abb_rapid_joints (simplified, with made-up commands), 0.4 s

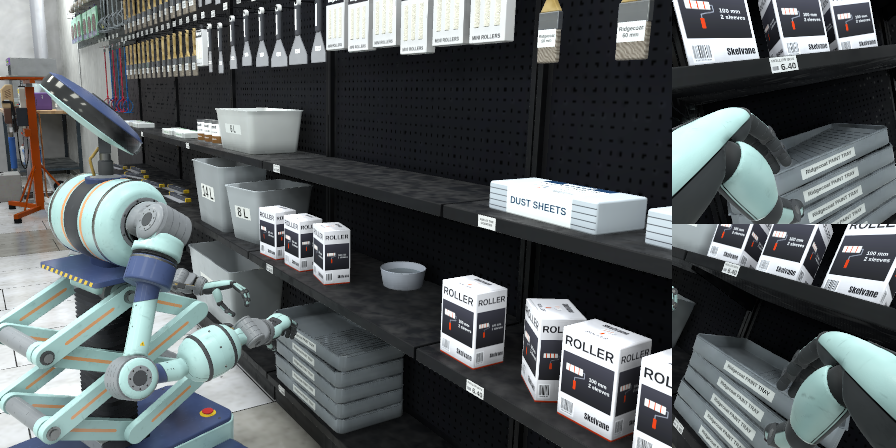R joints -32 12 16 130 56 -35 -25, 388 -259 310, 49 31 -81, 84 7 54, 37, tips 14 21 124, 21 73 125, 4 73 125, -12 74 122. L joints 37 46 -72 102 24 -1 50, 499 41 306, 17 -65 -74, -71 44 -55, 38, tips 15 -21 124, 21 -73 125, 4 -73 125, -12 -74 122. Torso joints 16. Camera -800 -1493 1008, 74 64 -21, 65 -76 0
T_ROB_R: MoveAbsJ [-32.2,12.0,15.6,129.6,55.6,-35.2,-25.2], v10, fine, tool0;
T_ROB_R: g_MoveTo 37.4;
T_ROB_R: Set_thumb [14.5,20.7,124.5];
T_ROB_R: Set_index [21.0,73.0,125.4];
T_ROB_R: Set_middle [4.1,73.1,125.2];
T_ROB_R: Set_ring [-12.4,73.7,121.7];
T_ROB_L: MoveAbsJ [36.9,46.2,-71.7,102.4,23.8,-1.4,50.4], v10, fine, tool0;
T_ROB_L: g_MoveTo 37.6;
T_ROB_L: Set_thumb [14.7,-20.5,124.3];
T_ROB_L: Set_index [21.0,-73.1,125.4];
T_ROB_L: Set_middle [4.1,-73.2,125.1];
T_ROB_L: Set_ring [-12.4,-73.6,121.6];
Set_torso [15.9];

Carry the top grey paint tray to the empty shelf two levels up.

T_ROB_R: MoveAbsJ [-30.7,12.5,15.4,128.2,55.6,-35.4,-24.9], v30, fine, tool0;
T_ROB_R: g_MoveTo 37.8;
T_ROB_R: Set_thumb [14.6,20.4,124.5];
T_ROB_R: Set_index [21.0,73.4,125.9];
T_ROB_R: Set_middle [4.1,73.6,125.8];
T_ROB_R: Set_ring [-12.4,74.0,121.7];
T_ROB_L: MoveAbsJ [37.8,45.2,-72.3,100.7,23.9,-1.1,50.6], v20, fine, tool0;
T_ROB_L: g_MoveTo 37.7;
T_ROB_L: Set_thumb [14.7,-20.1,124.5];
T_ROB_L: Set_index [20.9,-73.4,124.9];
T_ROB_L: Set_middle [4.1,-72.7,125.3];
T_ROB_L: Set_ring [-12.4,-73.5,121.6];
